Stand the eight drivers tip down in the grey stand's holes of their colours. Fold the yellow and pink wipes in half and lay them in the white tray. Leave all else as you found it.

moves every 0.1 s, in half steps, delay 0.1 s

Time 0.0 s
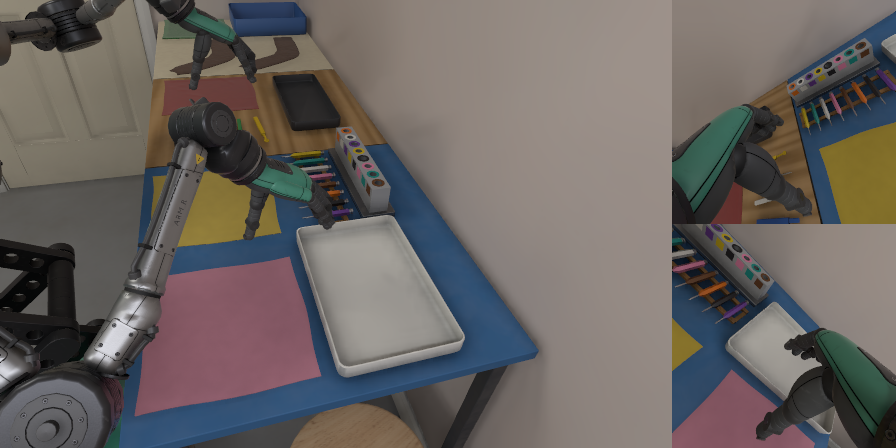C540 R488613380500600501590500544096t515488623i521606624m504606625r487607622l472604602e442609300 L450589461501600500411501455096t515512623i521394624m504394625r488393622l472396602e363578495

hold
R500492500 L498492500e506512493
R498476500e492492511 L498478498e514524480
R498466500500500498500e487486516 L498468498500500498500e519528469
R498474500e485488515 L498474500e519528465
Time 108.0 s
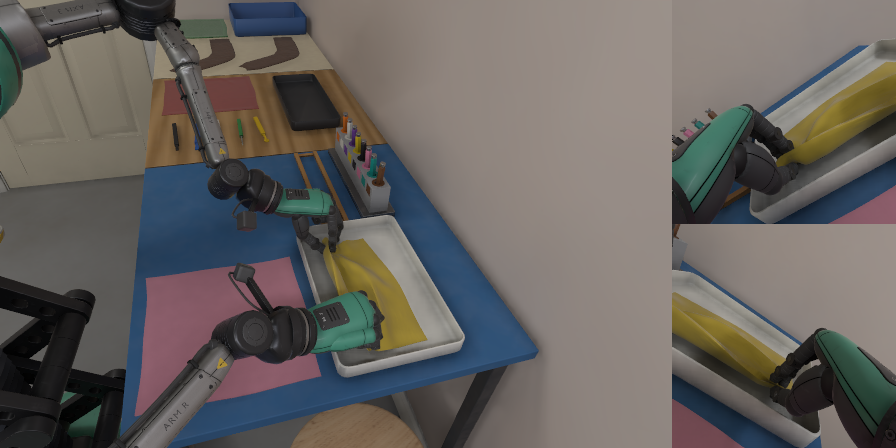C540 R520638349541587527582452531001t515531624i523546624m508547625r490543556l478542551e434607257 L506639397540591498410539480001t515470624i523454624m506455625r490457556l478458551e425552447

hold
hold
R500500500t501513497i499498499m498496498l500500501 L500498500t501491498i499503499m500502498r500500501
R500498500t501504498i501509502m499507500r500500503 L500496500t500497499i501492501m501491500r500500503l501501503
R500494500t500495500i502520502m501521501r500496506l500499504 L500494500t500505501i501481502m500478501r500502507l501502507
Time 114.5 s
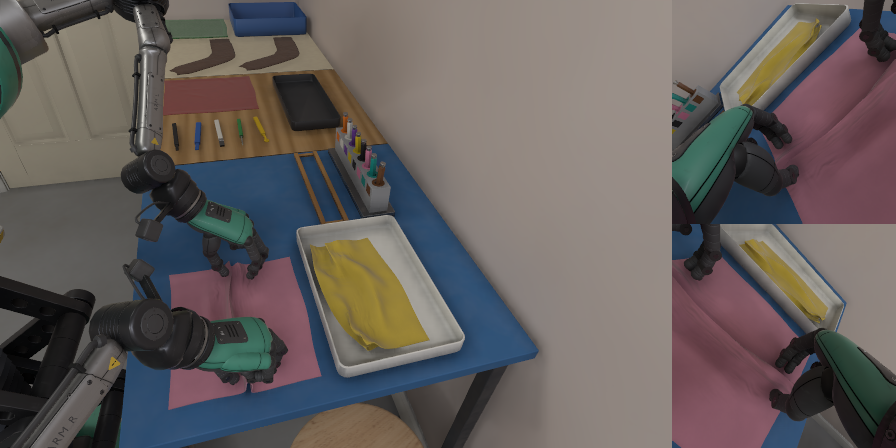C540 R479641334503600503587496548030t515527624i524571626m506571625r490540566l479539560e427594239 L465640381503600499400503491029t515473624i524429625m506428625r490460566l478460559e422544448

Rt501495501 L498476499t500504500
Rt500494501 L498486499
L500494500
Rt500493501 L500498500
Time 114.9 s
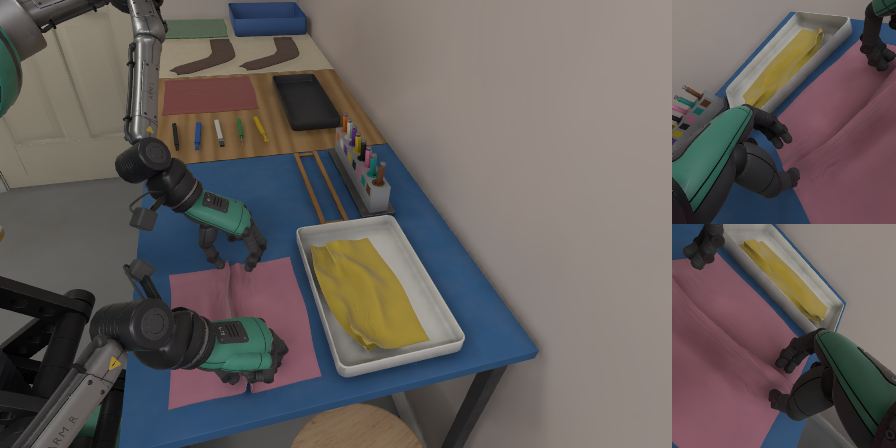C540 R479641334503600503588496548030t515526624i524571626m506571625r490540566l479539560e427594239 L465636380503600499400503491033t514477624i524429625m506428625r490460566l478460559e421542449

Rt500493501
Rt500492501
Rt500491501 L496502498501500498500
L490504497500500496500
Rt500491501 L484510496502500492500
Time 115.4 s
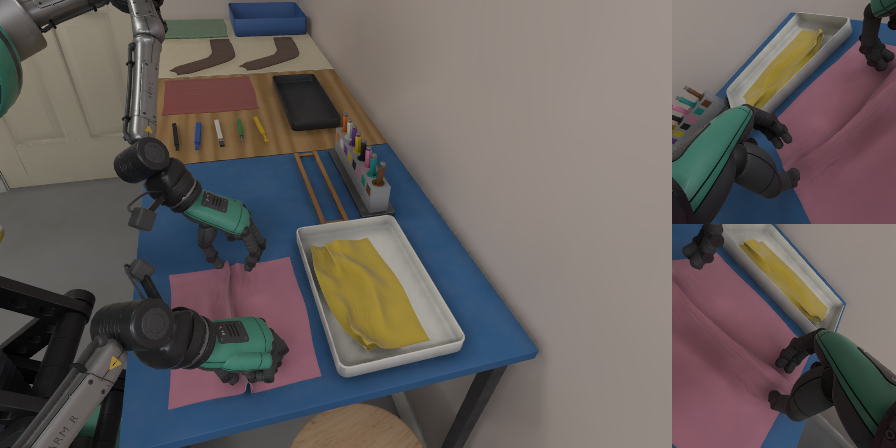C540 R479641334503600503588496548032t515524624i524571626m506571625r490540566l479539560e428594239 L464636380505600499400504491034t514477624i524429625m506428625r490460566l478460559e421543448

L478516495504500488500
Rt500491502 L479520494503500490500
L487520495501500494500
Rt500491501 L496520498
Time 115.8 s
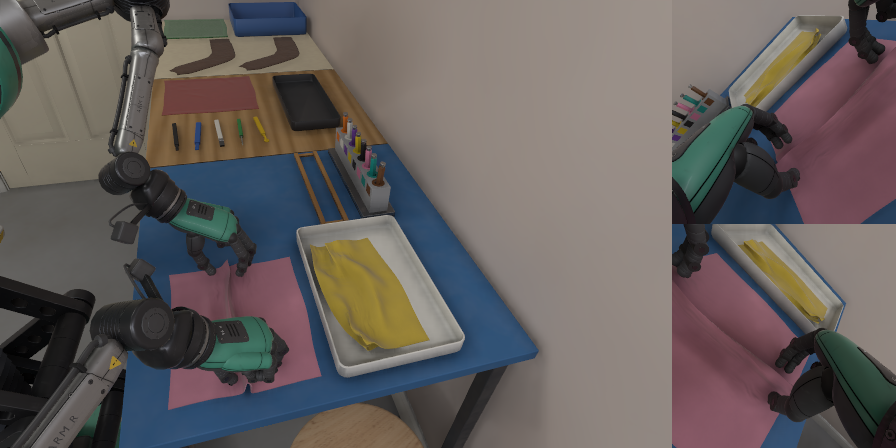C540 R479641334503600503588496548033t515523625i524571626m506571625r490540566l479539560e428594239 L461640379511599501401511491034t514477624i524429625m506428625r490460566l478460559e424547447

L500514500
L500508500
L500506500
Lt501501501
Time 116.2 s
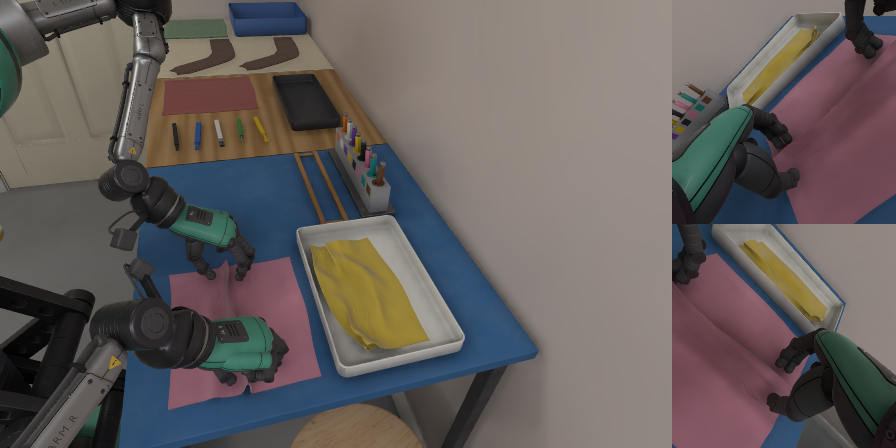C540 R479641334503600503588496548035t515521625i524571626m506571625r490540566l479539560e428594239 L461641379511599501401511491033t514477624i524429625m506428625r490460566l478460559e424548447

hold
Lt502502501
Rt500494501 L504506502
L512504504
L520506506499500502500
L525510508497500510500
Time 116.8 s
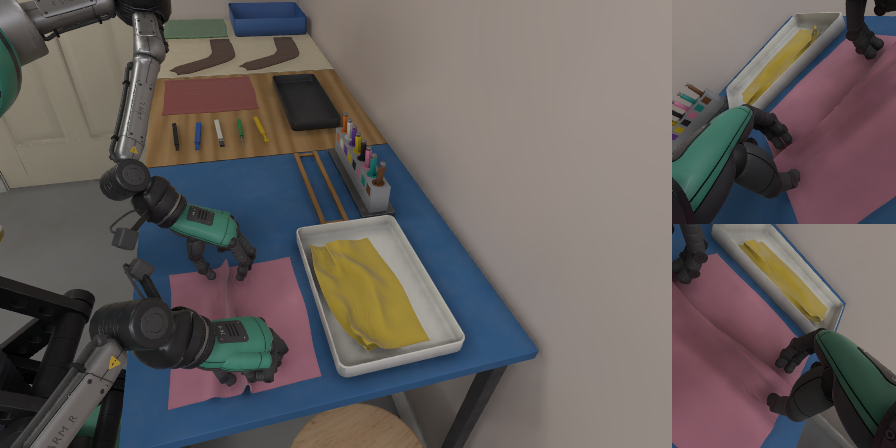C540 R479641334503600503588496548035t515522625i524571626m506571625r490540566l479539560e428594239 L462641380511599501401511492037t514481625i524429625m506428625r490460566l478460559e424547447

L525512508495500513500t502496500
Rt500494500 Lt502492500
Lt501487499
Lt501484499
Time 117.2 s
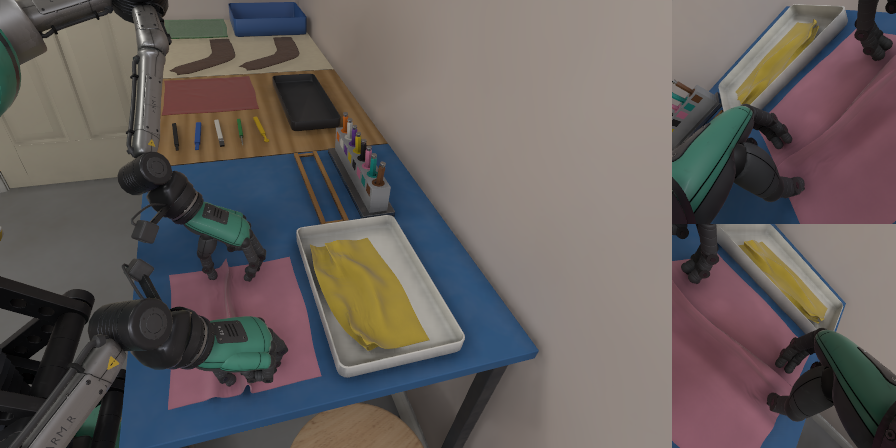C540 R479641334503600503588496548035t515522625i524571626m506571625r490540566l479539560e427594239 L464641380503600498400503492045t515489625i524429625m506428625r490460566l478460559e423546448

Lt501482498
Rt500495501 Lt501480498
Lt501478497
Lt501477497
Lt501477496
Lt501478496
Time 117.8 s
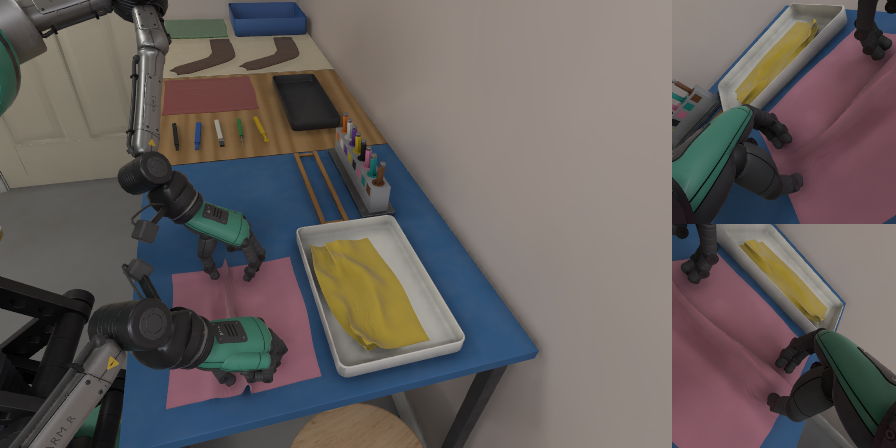C540 R479641334503600503588496548034t515522625i524571626m506571625r490540566l479539560e427594239 L464642380503600498400503492037t515481625i524429625m506428625r490460566l478460559e423546448

Rt501495500
Rt500502500i500495500m500496500 Lt500498500i500503500m500503500
Rt500505500i500494500m500495500 Lt499509502i500503501m500503501
Ri500494500m500494500 Lt499511503i500503501m500503501
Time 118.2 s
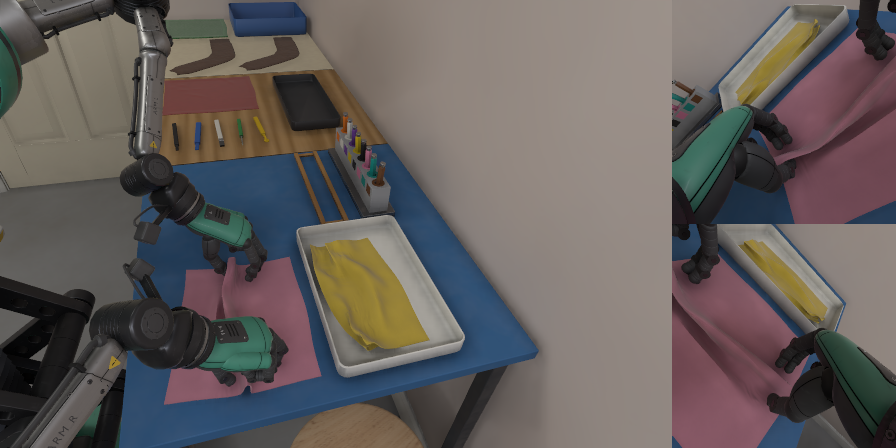C540 R479641334503600503588496548033t515521624i524568626m506569626r490540566l479539560e428594239 L465642380504600499400504492019t516465622i523431625m506431624r490460566l478460559e423546448

Rt500506500i500494500m500494500 Lt499510502i500504500m500504500
Rt500506500i500494500m500494500 Li500506500m500505500
Rt500504500i500494500m500494500 Li500506500m500505500
Rt500502500i500494500m500494500 Li500505500m500504500
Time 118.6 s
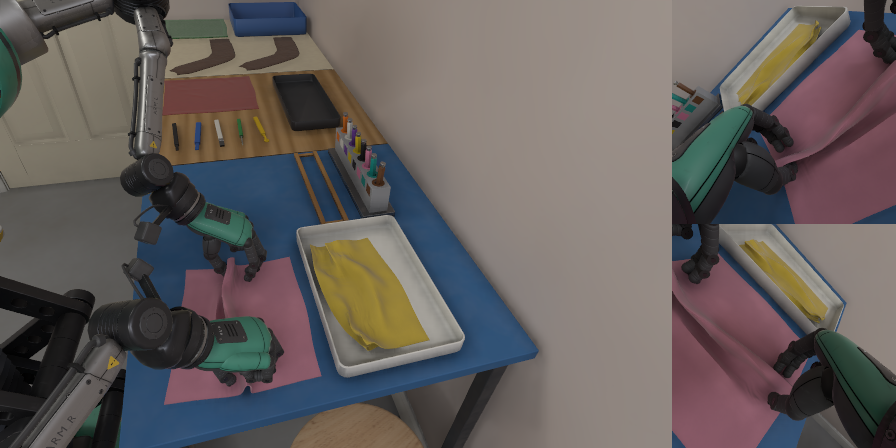C540 R478641334503600503587496548023t515523625i524561626m506562626r490540566l479539560e428594239 L466642380505600499400505491018t515469623i524436626m506436625r490460566l478460559e423546448

Rt500502499i500494500m500494500 Li500507499m500505500
Ri500494500m500494500 Li500508499m500505500
Ri500493499m500494499 Li500507499m500505500
Ri500493499m500494500 Li500505500m500505500
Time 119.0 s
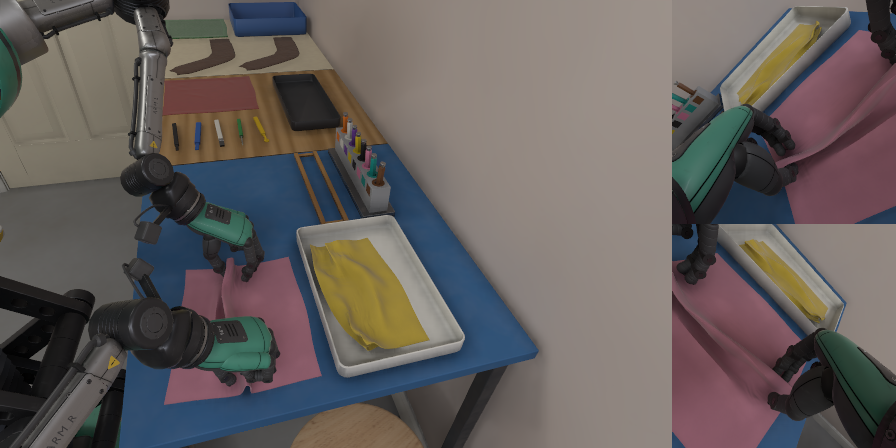C540 R478641334503600503588496548016t515523625i524554626m506554626r490540566l479539560e428594239 L466642380505600499400505491014t515470623i524442625m506441625r490460566l478460559e423546448

Ri500494499m500494500 Li500505500m500506500
Rm500495500 Li500505500m500501499
Rt501509499i499498499m500498498 Li500506500m500500499
Rt501515497i498496498m499496497r500500497l500500498 Li500505499
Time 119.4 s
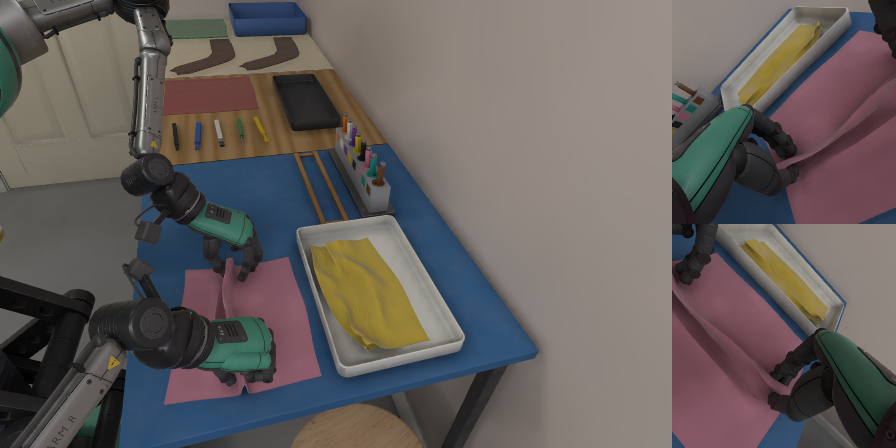C540 R478641334503600503587496548010t515523625i524547625m506548626r490540566l479539560e428594239 L466642381505600499400505491012t515472624i524448626m506443626r490460566l478460559e423546448

Rt502520496i498495498m499495497 Lt500500501i499501500m500501500
Rr500500497l501500497 Lt501495500i499502499m500504499r500500499l501500499
Rt501512497r500500497l501501497 Lt501491498i498504498m499507497r500500497l501500497
Rt501512497i498496498m500496498r500500497 Lt501488497i498506497m499508497
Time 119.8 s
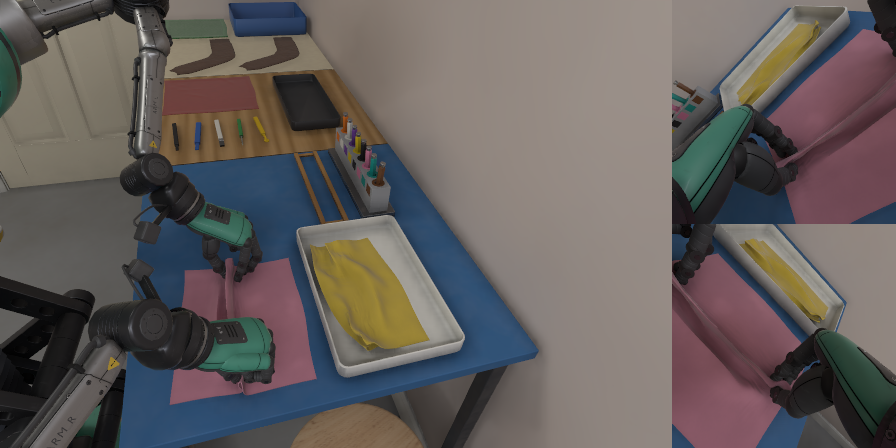C540 R478641334503600503587496548000t515531624i523545624m506546624r490540563l479539557e427594239 L465642380504600499400504491006t515469623i523451625m506444625r490460566l479460559e423546448

Rm500495498r500500497l500500498 Li499505498r500500497
Rr500500497l500500498 Lr500500497l500500498
Rt501512497l500500498 Ll501500498
Rr500501497l500501498 Lt501491498m500502500r500500497l501499498
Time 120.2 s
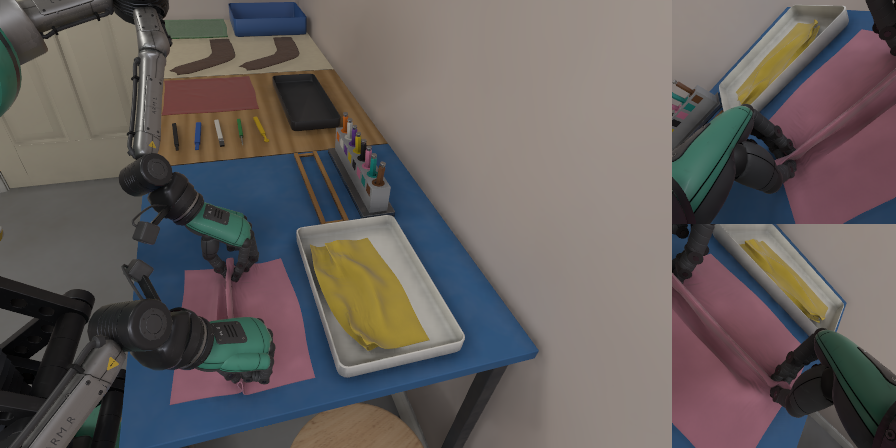C540 R478641334503600503587496548000t515531624i522545624m507545624r490540560l479540554e427594239 L465642380504600499400504492000t515466623i523453624m506450623r490460562l479460556e423546448

Rl500501498 Li498505499r500500497l500499498
Ll500500498
Rr500501499l500501499 Lt501490498i498506498m500503499r500499497l500500498
Rt501513496l500501499 Ll500499498
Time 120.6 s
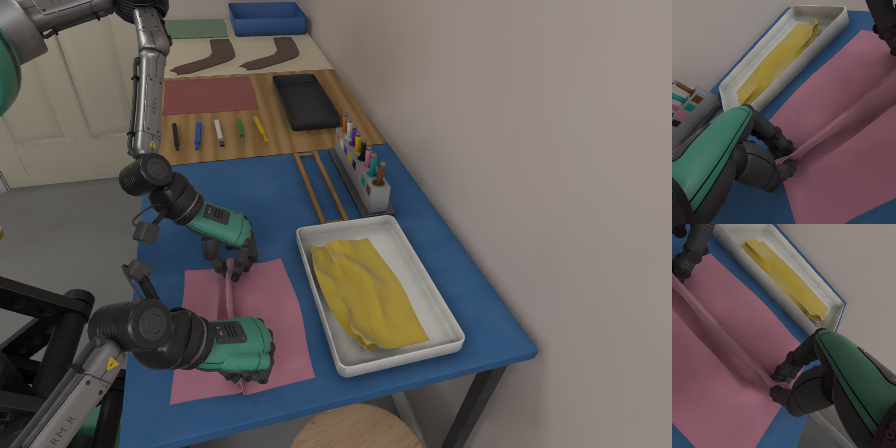C540 R478641334503600503587496548000t515532624i522545624m507546624r490541557l478541552e427594239 L465642380504600498400504492000t515466623i523453624m506450623r490460559l479460553e423546448

Rr500501499 Lm500503499
R502500501r500501499 L501502503t501489497m500504499r499499499
R502494501 L501498503
R502484501i499495498r499502499 L501488503t501488497r500498499
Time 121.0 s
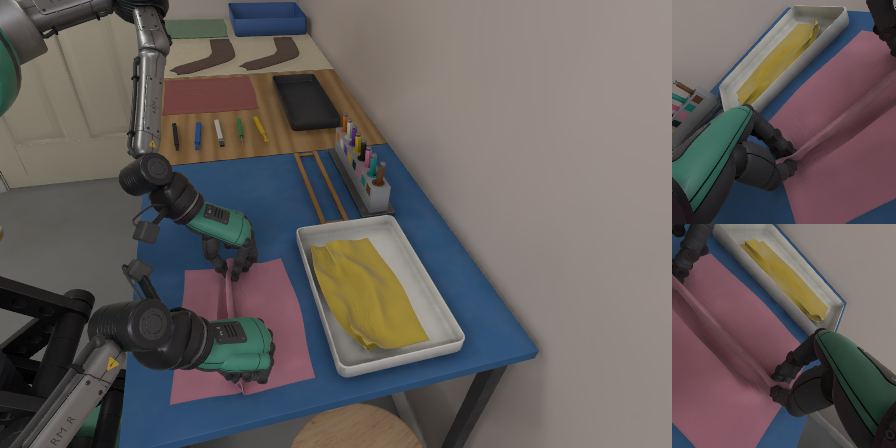C540 R478641334503600503587496548000t516532624i522545624m507546624r490542556l478542551e427594239 L465642380504600498400504491000t515466624i523454624m506451624r490459557l478459551e423546448

R502474501 L502476501
R501462498 L500462500m500504498
R501456498 L498454499t501488496
R500452500 L500452500
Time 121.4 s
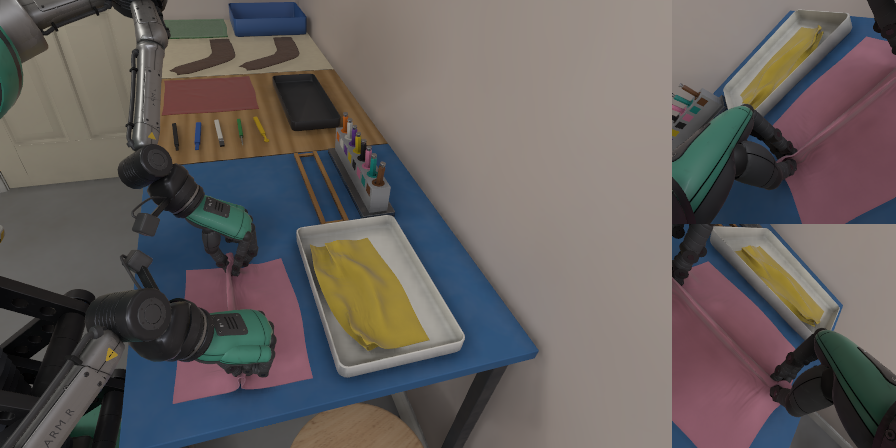C540 R479635334503600503588496548000t516532624i523545624m507546624r490543556l478542551e429592239 L465636381504600499400504491000t515465624i523453625m507452624r490457556l478458551e420542449

R500460500 L500460500m499505498
R500476500 L500476500
hold
hold
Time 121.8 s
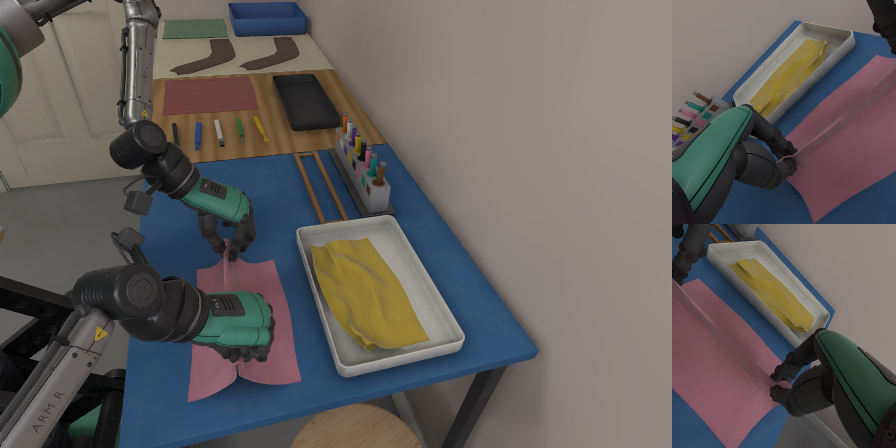C540 R479628334503600503587496548000t516532624i523545624m507546624r490543556l478542551e430591239 L465629381504600499400504491000t515465624i523453625m506452624r490457556l478458551e418538450

hold
R504492502 L504492502
R507480504 L508480502
R517462506 L518462505
R524450510501500498500 L527448505
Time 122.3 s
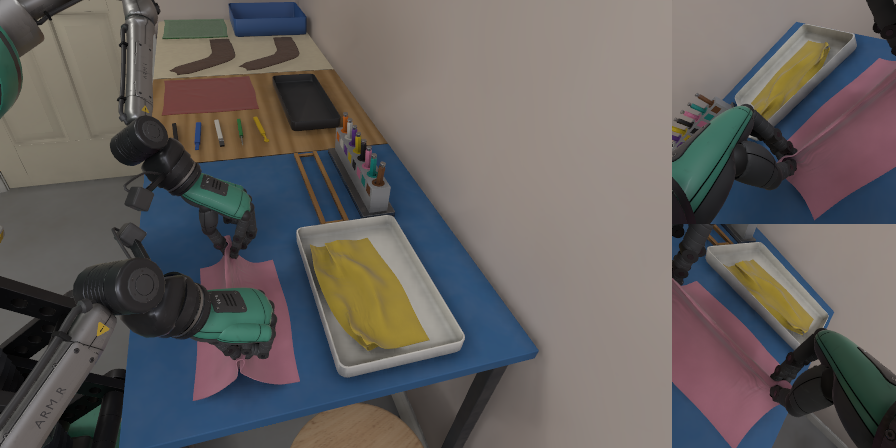C540 R480626334503600503588496548000t516532624i523545624m507546624r490543556l478542551e432590240 L466626381504600499400504492000t515465624i523453625m506452624r490457556l478458551e416536450

R537440515502502496500 L538438508499500497500
R549436518504502493500e535488525 L549436514499500493500
R561438525509504487500 L562440523497502487500
R573448528514504482500 L573448528497502483500
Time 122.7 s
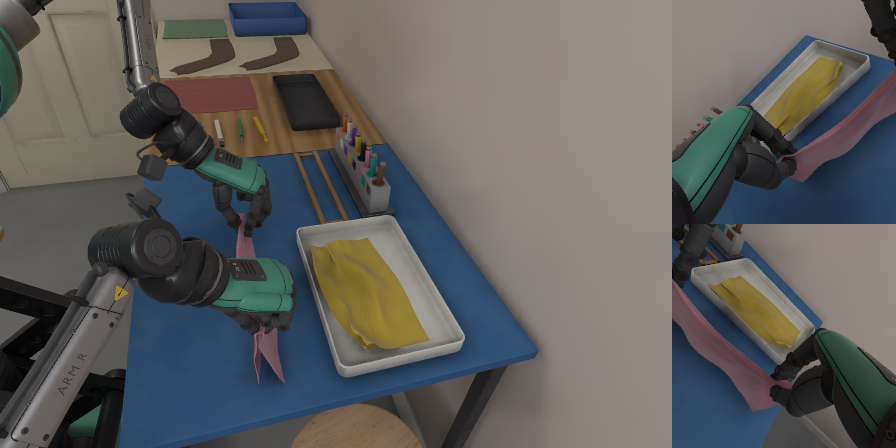C540 R489613337507600505588491547000t516532624i523545624m507546624r490543556l478542551e438589245 L475614383508600498401508492000t515465624i523453625m506452624r490457556l478458551e411531452

R583460531516506477500 L581458535498502479500
R588470534517506475500 L589468537496502478500
R591478533516506477500 L591478538496502478500
R593486534515506480500 L592486536498502481500
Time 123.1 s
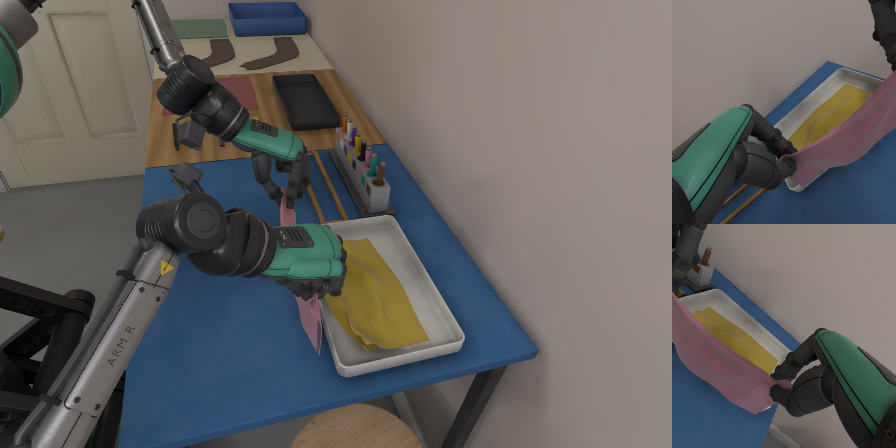C540 R507605345522596516587473542000t516532624i523545624m507546624r490543556l478542551e443591252 L494605390522597496403522493000t515465624i523453625m506452624r490457556l478458551e410533454

R594494532511506483500e525506544 L591494533498500486500
R594502532510504485500 L592500531497500487500
R594504532509504487500 L592504531497500487500
R589506532508504488500 L590506530499502488500
